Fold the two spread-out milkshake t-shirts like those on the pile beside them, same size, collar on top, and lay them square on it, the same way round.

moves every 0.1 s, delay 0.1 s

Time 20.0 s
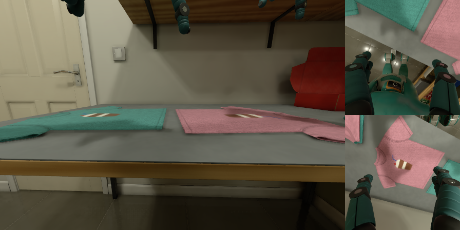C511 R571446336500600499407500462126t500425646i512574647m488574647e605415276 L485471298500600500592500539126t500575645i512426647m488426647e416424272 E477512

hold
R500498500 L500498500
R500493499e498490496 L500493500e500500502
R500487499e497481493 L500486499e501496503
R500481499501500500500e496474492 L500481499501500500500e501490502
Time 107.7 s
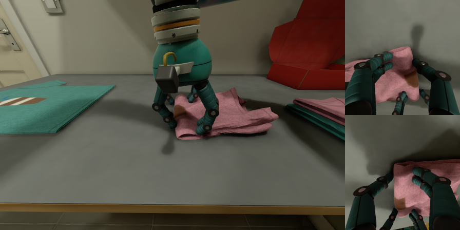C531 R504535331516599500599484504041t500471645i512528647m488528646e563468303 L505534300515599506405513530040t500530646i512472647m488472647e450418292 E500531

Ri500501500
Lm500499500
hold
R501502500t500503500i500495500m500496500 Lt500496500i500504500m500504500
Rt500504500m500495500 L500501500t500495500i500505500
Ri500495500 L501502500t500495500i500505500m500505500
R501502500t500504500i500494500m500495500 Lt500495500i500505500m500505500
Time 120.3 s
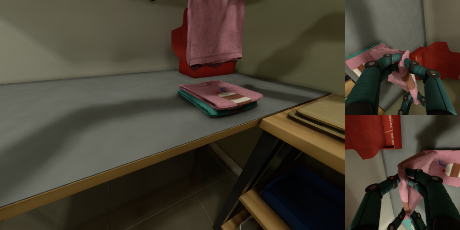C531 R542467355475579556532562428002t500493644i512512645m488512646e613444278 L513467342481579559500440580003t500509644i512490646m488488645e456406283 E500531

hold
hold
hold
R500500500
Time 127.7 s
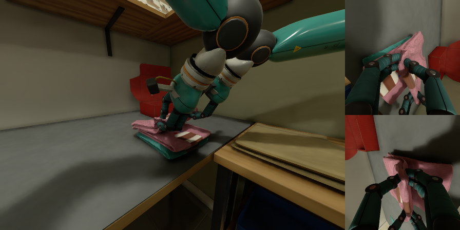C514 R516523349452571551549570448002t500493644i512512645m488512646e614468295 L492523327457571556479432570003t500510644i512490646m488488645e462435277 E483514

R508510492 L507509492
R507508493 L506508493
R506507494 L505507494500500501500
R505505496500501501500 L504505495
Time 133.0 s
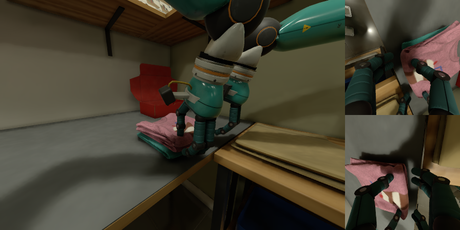C514 R530529336476594526563535431038t500472645i512527647m488527647e614463295 L506530313481593531465464586037t500527645i512473647m488473647e453440281 E483514

R507496492493500493500 L507496492492500493500
R506494494494500494500 L505494494494500495500
R502486497496500496500e495493504 L502486497496500497500
R499477500497500498500e495488503 L499477499498500498500e492486495
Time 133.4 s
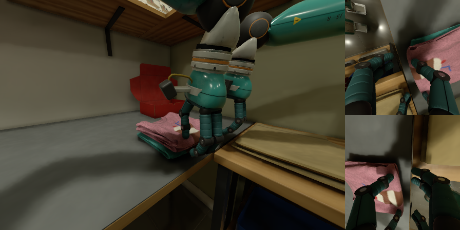C514 R534528332486598516566522428038t500472645i512527647m488527647e612462297 L509528309490597520462477590037t500527645i512473647m488473647e448442281 E483514

R497473501498500498500 L497473501498500498500
R496473501498500498500 L497473502498500498500
R495477503 L495477504498500498500
R493479506498500499500 L493479506
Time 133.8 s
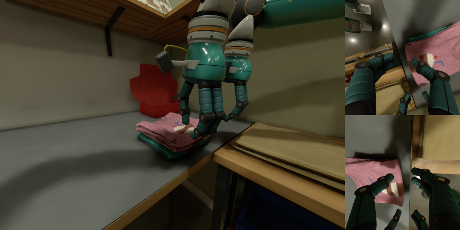C514 R533517332489599513567517427037t500472645i512527647m488527647e609458298 L508517309494598517461482590037t500527645i512473647m488473647e444436280 E483514

R490480508498500498500 L490480508498500499500
R487480510498500498500 L488480511498500498500
R485482513 L486482513498500498500
R484484515498500499500 L484484515498500499500
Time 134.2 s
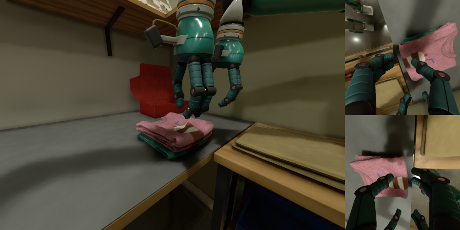C514 R529508336491599510567513427037t500472645i512527647m488527647e603457303 L504508313496599515461485591037t500527645i512473647m488473647e439433279 E483514

R484486515498500498500 L484485515498500499500
R484488515 L484487516
R485490514499500499500 L485490514499500499500
R487492512 L488493512499500499500
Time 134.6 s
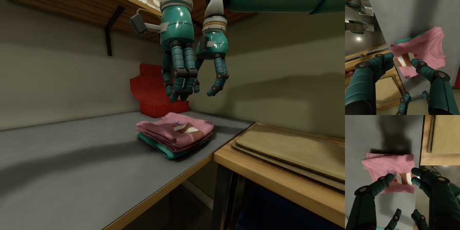C514 R522502342493600507567510427037t500472645i512527647m488527647e594456309 L497502319498599512461488591037t500527645i512473647m488473647e433433278 E483514

R490495509 L491495510
R493497507500500500500 L493496507
R497498504 L496498504
R499499501
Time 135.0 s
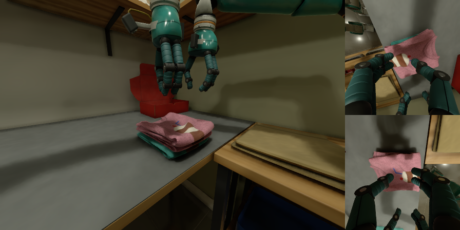C514 R517499346494600506567509427037t500472645i512527647m488527647e588456312 L493499323499599511461489591037t500527645i512473647m488473647e431433278 E483514

hold
R500500500
hold
B500501501
B500504502
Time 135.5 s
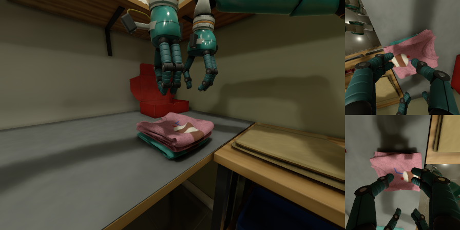C514 R517499347494600507567509427037t500472645i512527647m488527647e587456312 L493499324499599511460489591037t500527645i512473647m488473647e431433278 E483514

B499507503
B499509504
B499511505
B499514506
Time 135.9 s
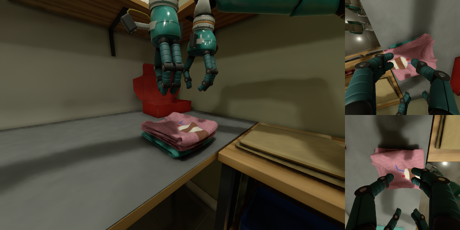C514 R517499347494600507567509427037t500472645i512527647m488527647e588456312 L493499324499599511461489591037t500527645i512473647m488473647e432433278 E483514

B498517507
B498519508
B498521509
B498523510
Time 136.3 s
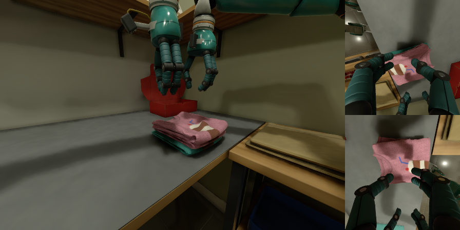C514 R517499347494600507567509427037t500472645i512527647m488527647e589456312 L493499324499599511461489591037t500527645i512473647m488473647e432433278 E483514

B497525511
B497527512
B497529513
B497531513
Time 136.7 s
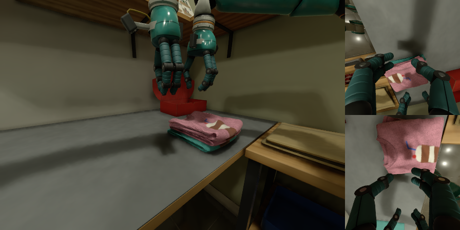C514 R517499347494600507567509427037t500472645i512527647m488527647e589456312 L493499324499599511461489591037t500527645i512473647m488473647e433433279 E483514

B496533514
B496534515
B496535516
B496537516
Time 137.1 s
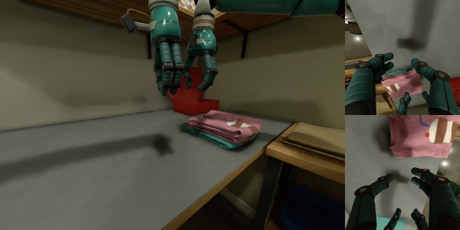C514 R517499347494600507567509427037t500472645i512527647m488527647e590456312 L493499324499599511460489591037t500527645i512473647m488473647e433433279 E483514

L500500500 B496538516
B496539516
B496539517
B495539518
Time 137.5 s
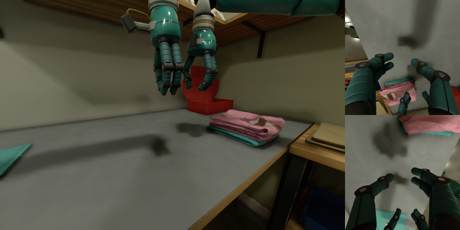C514 R517499347494600507567509427037t500472645i512527647m488527647e590456312 L493499324499599511460489591037t500527645i512473647m488473647e433433279 E483514

B495540518
B495540517
B496540517
B496540517
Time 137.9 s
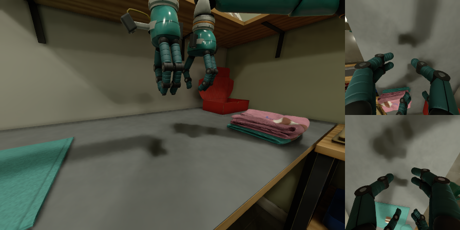C514 R517499347494600507567509427037t500472645i512527647m488527647e590456312 L493499324499599511460489591037t500527645i512473647m488473647e433433279 E483514

B496540517
B495539517
B495539517
B496538517
